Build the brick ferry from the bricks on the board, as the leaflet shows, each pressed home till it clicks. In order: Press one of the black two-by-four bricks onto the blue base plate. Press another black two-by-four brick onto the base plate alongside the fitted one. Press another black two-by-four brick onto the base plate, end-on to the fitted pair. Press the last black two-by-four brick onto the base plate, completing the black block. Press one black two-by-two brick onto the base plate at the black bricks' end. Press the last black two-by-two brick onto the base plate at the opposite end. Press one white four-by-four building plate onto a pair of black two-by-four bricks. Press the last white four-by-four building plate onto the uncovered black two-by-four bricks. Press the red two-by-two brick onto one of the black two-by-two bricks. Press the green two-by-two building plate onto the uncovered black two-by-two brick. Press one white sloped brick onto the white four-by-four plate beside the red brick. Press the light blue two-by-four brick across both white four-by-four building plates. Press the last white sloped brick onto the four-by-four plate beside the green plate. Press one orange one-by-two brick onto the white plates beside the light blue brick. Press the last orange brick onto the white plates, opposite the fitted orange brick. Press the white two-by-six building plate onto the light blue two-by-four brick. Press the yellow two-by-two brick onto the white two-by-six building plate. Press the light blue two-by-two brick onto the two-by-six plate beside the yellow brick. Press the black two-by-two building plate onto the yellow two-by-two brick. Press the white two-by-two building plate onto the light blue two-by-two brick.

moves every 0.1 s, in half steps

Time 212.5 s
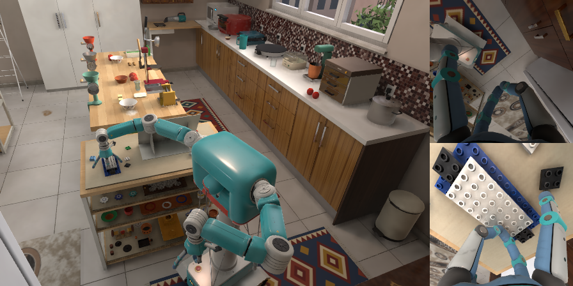C534 R345789603500600501542501409000t500496622i580500620m500502620r415500617e412724622 L493752417499600500543500410000t500506622i587500616m500495622r414500616e559711394

R498542501r504500503
Ri497500501r506500503
Rr505500503
R498540501r501500501
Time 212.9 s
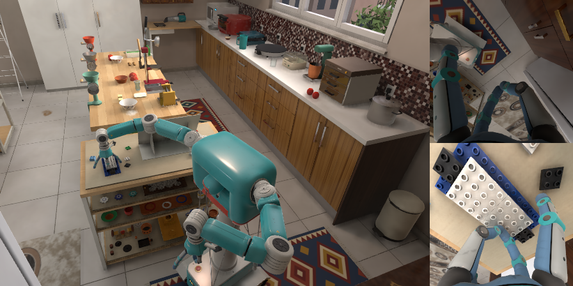C534 R345789604500600501542501409000t500496622i576500622m500503620r420500620e412724622 L493753417499600500543500410000t500506622i587500616m500495622r414500616e559711394

R498530501r502500501
R498518501r501500500
R498506501r499500499
R498496501t500512492r501500500
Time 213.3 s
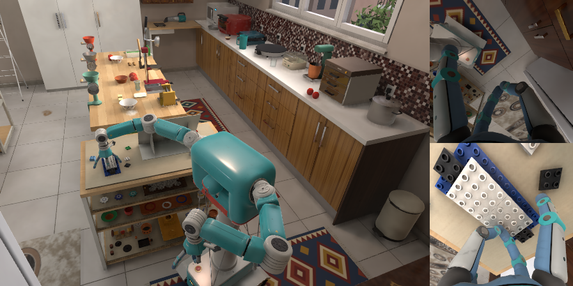C534 R345789604501600501542501409000t500496623i576500622m500504621r420500620e413724622 L492753417500600500543500410000t500506622i587500616m500495622r414500616e559711394

R500488500r502500501
R500478500m500482489
R502464508m500482488r503500501
R507450519500498500500
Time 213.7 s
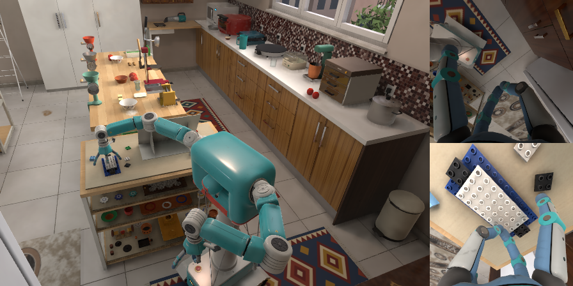C534 R345782605501600501542501409000t500496623i576500622m500504622r423500621e413721623 L492752417500600500543500410000t500506622i587500616m500495622r414500616e559711394

R513436539500496500500t500507494i505500498m500489492r496500498
R519428556500494500500t500497498i514500492m500501498r488500493
R520428567500494500500t500491500i516500491m500510501r482500488
R522432570500492500500t500491501i514500491m500511502r484500489
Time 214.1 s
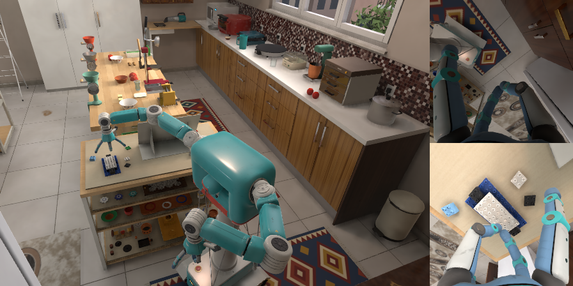C534 R349767618501600501546501411004t500490622i589500614m500508621r411500614e419713630 L492752418500600500543500410000t500506622i587500616m500495622r414500616e559711394

R526436573500492500500i510500492
R527438574500492500500
R529438573500490500500
R533442573500488500500i502500498
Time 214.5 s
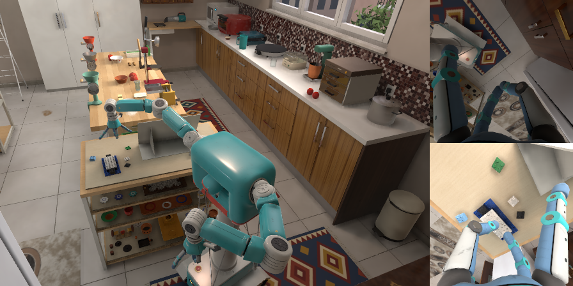C534 R356753634500600501552500415016t500485623i594500611m500514623r403500608e426705636 L492752418500600500543500410000t500506622i587500616m500495622r414500616e559711394

R546452571500484500500
R558462568502482499500i502500498
R568470562500488500500
R575476558500494500500e575450526
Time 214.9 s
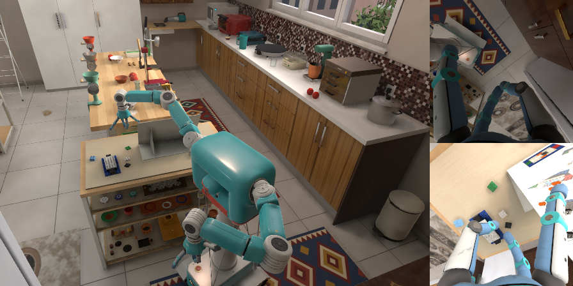C534 R369744649500600501560500420016t500485623i593500611m500514623r403500608e439694641 L492752418500600500543500410000t500506622i587500616m500495622r414500616e559711394

R580484558i502500498
R580494553
R570498545500500500500
R556500532i502500498
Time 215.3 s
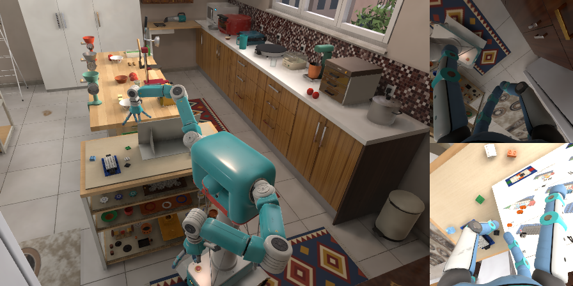C534 R386743660500600500561500421016t500485623i592500612m500514623r403500608e455686645 L492752418500600500543500410000t500506622i587500616m500495622r414500616e559711394

R537502520
R521502513502498499500i502500498
R509502504i502500498
hold
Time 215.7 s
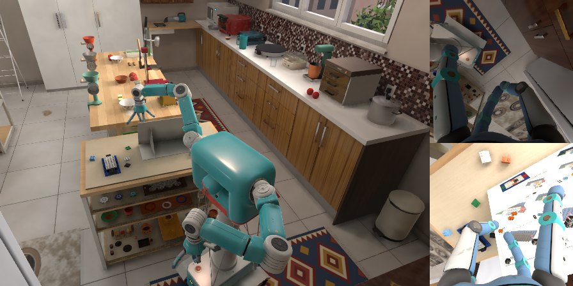C534 R390743662500600501562500421016t500485623i590500614m500514623r403500608e460683645 L492752418500600500543500410000t500506622i587500616m500495622r414500616e559711394

Ri503500497
hold
B499500499
B493500490
B482500474
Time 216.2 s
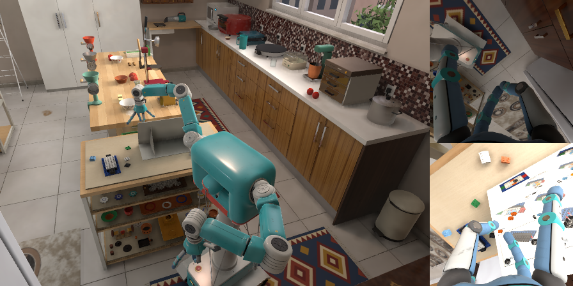C534 R391743663501600501561500421016t500485623i590500614m500514623r403500608e461684646 L492753418500600500543500410000t500506622i587500616m500495622r414500616e560711395

R506500506 B471501455
L506498506 B462500443
R506500503 B458499435
L499504498 B459498428
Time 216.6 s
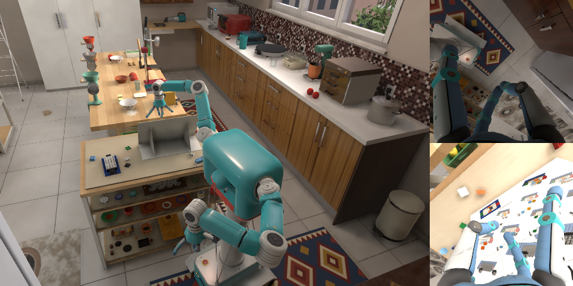C534 R422743687500600501551500414016t500485623i590500614m500514623r403500608e489683661 L492753432500600500532500405000t500506622i587500616m500495622r414500616e556711400

R502500499500502500500 B465497425
B472497433
B481498450
hold
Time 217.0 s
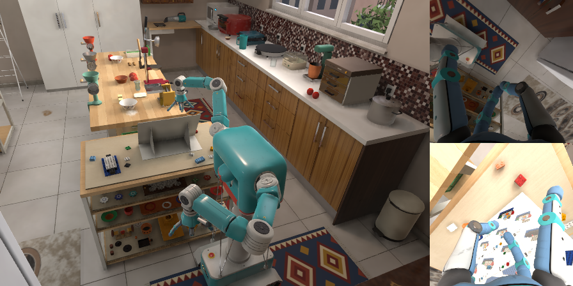C534 R454744711501600500538499408016t500485623i590500614m500514623r403500608e518682674 L486752448500600499518499402000t500506622i587500616m500495622r414500616e548711406

R502490483 L504506484
R490506494500498500500 L496502498
hold
hold
